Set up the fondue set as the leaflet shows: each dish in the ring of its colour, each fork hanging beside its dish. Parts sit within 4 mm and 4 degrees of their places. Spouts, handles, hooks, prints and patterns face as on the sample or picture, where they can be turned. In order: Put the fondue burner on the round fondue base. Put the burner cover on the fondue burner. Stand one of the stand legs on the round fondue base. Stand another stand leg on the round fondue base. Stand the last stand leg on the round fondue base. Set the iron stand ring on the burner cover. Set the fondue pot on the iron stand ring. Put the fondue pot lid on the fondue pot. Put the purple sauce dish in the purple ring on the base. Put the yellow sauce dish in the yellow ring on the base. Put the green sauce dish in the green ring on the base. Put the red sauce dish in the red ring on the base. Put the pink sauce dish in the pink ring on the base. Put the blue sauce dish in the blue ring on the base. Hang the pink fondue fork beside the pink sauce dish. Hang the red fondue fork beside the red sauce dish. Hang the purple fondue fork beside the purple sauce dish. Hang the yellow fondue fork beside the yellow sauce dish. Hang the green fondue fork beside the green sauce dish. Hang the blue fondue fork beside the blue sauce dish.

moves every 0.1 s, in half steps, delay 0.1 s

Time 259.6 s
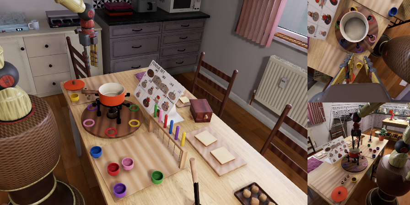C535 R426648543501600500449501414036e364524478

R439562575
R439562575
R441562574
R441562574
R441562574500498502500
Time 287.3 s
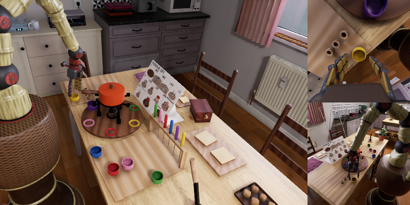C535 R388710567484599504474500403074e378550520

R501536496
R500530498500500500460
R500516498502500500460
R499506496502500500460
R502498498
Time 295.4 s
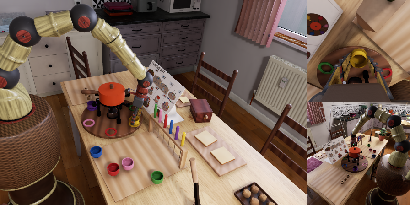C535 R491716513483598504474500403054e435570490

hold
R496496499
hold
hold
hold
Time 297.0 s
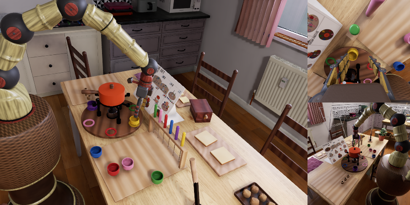C535 R498691500486599505474501403067e428556480

R534494398497500494500
R531504396497500494500
R529510395497500494500
R531514394497500494500
R531516394497500493500
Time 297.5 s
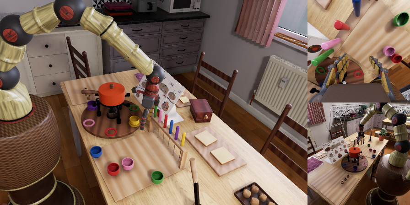C535 R507689473489599503474500404074e430556467

R531516396497500493500
R530514397497500494500
R531514396499500494500
R531518396499500492500
R530520399497500493500
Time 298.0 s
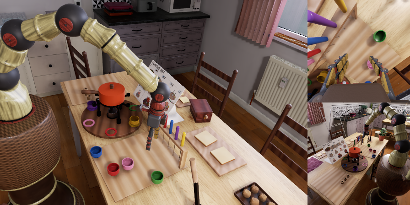C535 R516694444494600502474501404074e435563454

R530522401497498493500
R528526409497498494500
R520530431497500496500
R511534459497500496500
R503536483
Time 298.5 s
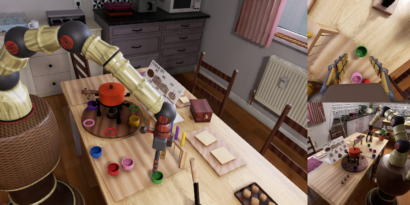C535 R524702420498600501474501403074e441572441

R497536496
R498526500
R498514500
hold
hold
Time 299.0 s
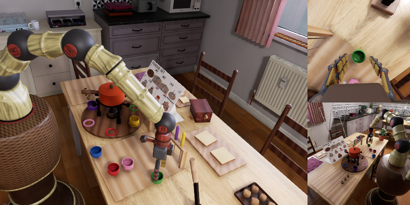C535 R525710417499600500474500403074e443578440

hold
hold
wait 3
R496500501
R498508502
R498522502
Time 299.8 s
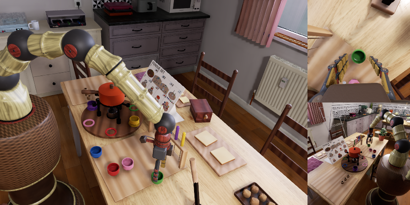C535 R524711418500600500474500403074e443578440

R498532500
R498532500500502498500
R498524500500502498460
R496512501500500500460
R498504500500500500460
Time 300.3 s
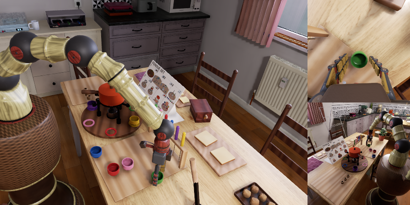C535 R525719418500600500474500404074e445583439

hold
hold
R496496499500500500460
R496496499500500500460
R496496499500500500460
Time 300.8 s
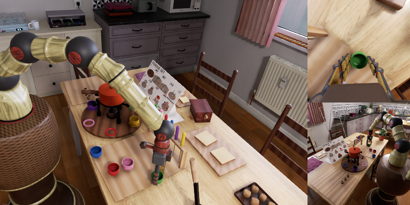C535 R525720418500600500474500404057e446584439

R498496500500500498490
R498496500500500498490
R496496501500500500490
hold
hold
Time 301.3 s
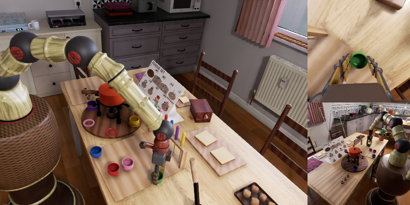C535 R525720418500600500474500404054e446583439

hold
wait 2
R498488500
R498476500
R498448500
R496424503
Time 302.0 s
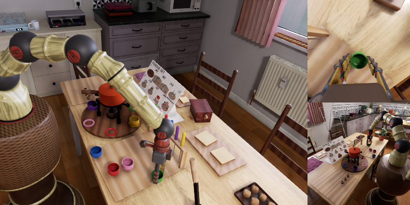C535 R525718418500600500474500404054e445582439

R496402509
R493392516
R492386524500498502500
R490388534
R486396547500498500500
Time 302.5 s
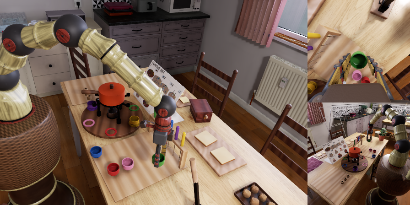C535 R524691422500600500474500403054e437567443

R483404562
R478418577502496502500
R476434590
R472458599500496502500
R473474605500496500500
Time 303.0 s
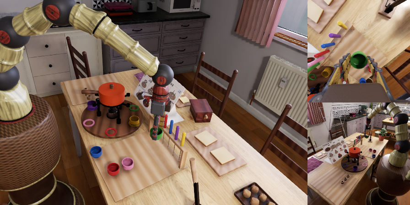C535 R519670441500600500477500403054e427552453

R472488609
R470492609502496502500
R470494609
R472494609502496500500
R470496609502496500500
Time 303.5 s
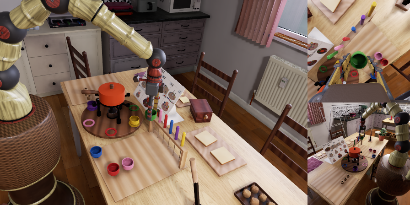C535 R512667471500600500480500402054e421546466

R470496609502494500500
R470494609
R470496609500496502500
R470496609500496502500
R472496609502496500500
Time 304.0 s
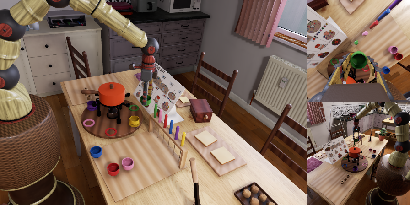C535 R505667500500600499484499401054e417545478

R471496607502496500500
R469496607502496500500
R470500609502496500500
R469506607502496500500
R469516606502496500500
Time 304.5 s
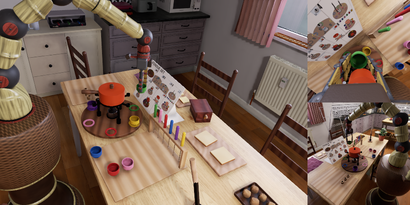C535 R498668530500600499488499401054e414546491

R470532599502496500500
R471556583502496500500
R471576564
R476594533502498500500
R481604508
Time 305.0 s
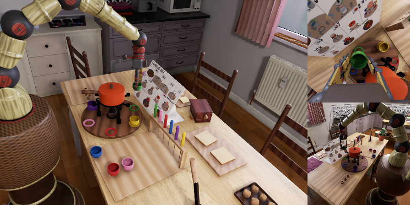C535 R491682552500600499491499400054e416553504

R486606492
R488600490
R490580492
R493556493
R497528496
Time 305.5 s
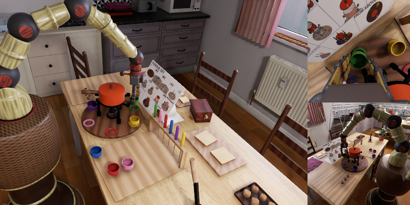C535 R488707552499600500491500400054e423565510

R497512496
R498502498
hold
hold
hold
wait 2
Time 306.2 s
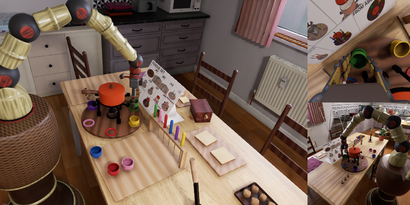C535 R488711551500600500491500400054e424568511

R498496498
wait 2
R498504498
R497510496
R497516496
R500516498
R498514498
R498508498
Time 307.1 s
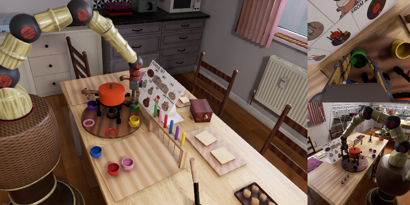C535 R488715551500600500491500400054e425570511

hold
hold
R498498500500500500513
hold
hold
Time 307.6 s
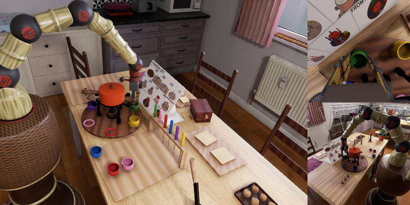C535 R488716551500600500491500400054e426571511

hold
R498498498
hold
R498496498
hold
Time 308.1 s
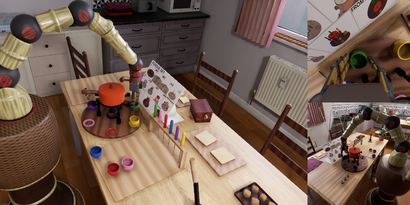C535 R488716551500600500491500400067e426571511

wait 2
R498490500
R498478500
R500454500
R502430498
R503406495
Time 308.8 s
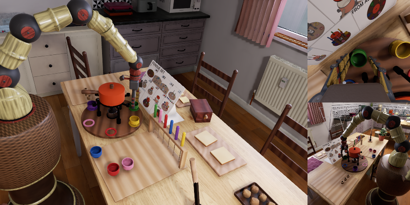C535 R488712551500600500491500400067e424568511

R502392489500498500500
R501386482500496500500
R501388473500494500500
R496396458498492502500
R495406442498490502507
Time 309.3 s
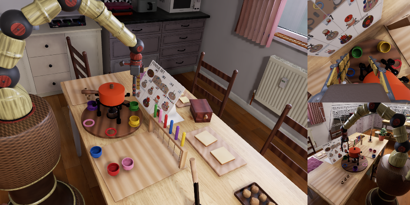C535 R489685547501600501494501400067e415553503

R493426420498488500500
R490448402498484500500
R486476391498484502500
R485498389498484502500
R483516389498482500500
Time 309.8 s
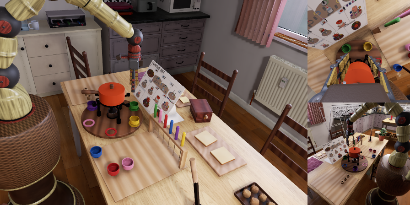C535 R487669526500600501506501400069e407541489

R484520391498482500500
R481522390498482500500
R484520391500482500500
R484520391498484500500
R483520389498484498500
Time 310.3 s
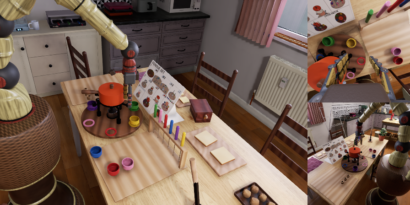C535 R483674496500600501522501402074e404538477

R484522391498482498500
R482522392498482500500
R484520391498484500500
R484520391498484498500
R484522391498482498500
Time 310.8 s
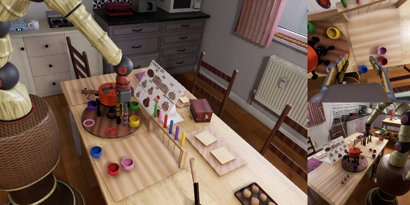C535 R479681467500600501537501407074e404538465

R482524392498482500500
R484528391498484500500
R484534395498484498500
R486544403498484498500
R488552415498486500500
